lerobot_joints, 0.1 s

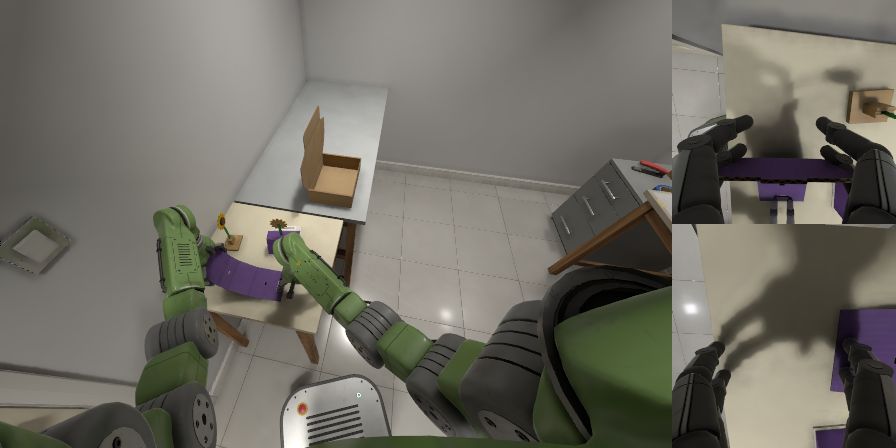R joints -31 8 29 51 146 106 106, 472 36 18, 0 -1 -100, 32 95 -1, 126, tips 18 -74 147, 18 74 147, -18 74 146, -18 -74 147. L joints 13 13 35 48 140 118 -72, 564 314 93, 1 1 -100, 95 -32 0, 69, tips 18 43 147, 18 -42 146, -18 -52 146, -18 52 146. Torso joints 771. Base. Camera 104 -14 850, 59 -12 -80, -20 -98 0
{"right_j1.pos": -30.9, "right_j2.pos": 8.1, "right_j3.pos": 28.7, "right_j4.pos": 50.8, "right_j5.pos": 145.9, "right_j6.pos": 106.5, "right_j7.pos": 105.8, "right_grip.pos": 100, "right_thumb_x.pos": 18.4, "right_thumb_y.pos": -73.9, "right_thumb_z.pos": 146.6, "right_index_x.pos": 18.4, "right_index_y.pos": 74.4, "right_index_z.pos": 146.6, "right_middle_x.pos": -18.4, "right_middle_y.pos": 74.0, "right_middle_z.pos": 146.4, "right_ring_x.pos": -18.4, "right_ring_y.pos": -73.7, "right_ring_z.pos": 146.7, "left_j1.pos": 13.3, "left_j2.pos": 13.4, "left_j3.pos": 34.6, "left_j4.pos": 48.2, "left_j5.pos": 139.9, "left_j6.pos": 117.9, "left_j7.pos": -71.7, "left_grip.pos": 55, "left_thumb_x.pos": 18.4, "left_thumb_y.pos": 42.9, "left_thumb_z.pos": 146.6, "left_index_x.pos": 18.4, "left_index_y.pos": -42.4, "left_index_z.pos": 146.4, "left_middle_x.pos": -18.4, "left_middle_y.pos": -52.3, "left_middle_z.pos": 145.8, "left_ring_x.pos": -18.4, "left_ring_y.pos": 52.5, "left_ring_z.pos": 145.8, "t1.pos": 770.9, "forward.pos": 0.0, "left.pos": 0.0, "turn_left.pos": 0.0}

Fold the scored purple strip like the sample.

{"right_j1.pos": -31.8, "right_j2.pos": 10.3, "right_j3.pos": 27.3, "right_j4.pos": 48.1, "right_j5.pos": 144.2, "right_j6.pos": 106.7, "right_j7.pos": 106.7, "right_grip.pos": 93, "right_thumb_x.pos": 18.4, "right_thumb_y.pos": -73.8, "right_thumb_z.pos": 146.7, "right_index_x.pos": 18.4, "right_index_y.pos": 68.4, "right_index_z.pos": 148.3, "right_middle_x.pos": -18.4, "right_middle_y.pos": 68.8, "right_middle_z.pos": 148.9, "right_ring_x.pos": -18.4, "right_ring_y.pos": -73.6, "right_ring_z.pos": 146.7, "left_j1.pos": 13.4, "left_j2.pos": 13.9, "left_j3.pos": 34.0, "left_j4.pos": 47.8, "left_j5.pos": 140.0, "left_j6.pos": 117.0, "left_j7.pos": -71.2, "left_grip.pos": 63, "left_thumb_x.pos": 18.4, "left_thumb_y.pos": 49.9, "left_thumb_z.pos": 146.6, "left_index_x.pos": 18.4, "left_index_y.pos": -50.4, "left_index_z.pos": 146.4, "left_middle_x.pos": -18.4, "left_middle_y.pos": -39.3, "left_middle_z.pos": 146.8, "left_ring_x.pos": -18.4, "left_ring_y.pos": 39.5, "left_ring_z.pos": 146.8, "t1.pos": 770.4, "forward.pos": 0.0, "left.pos": 0.1, "turn_left.pos": 0.0}
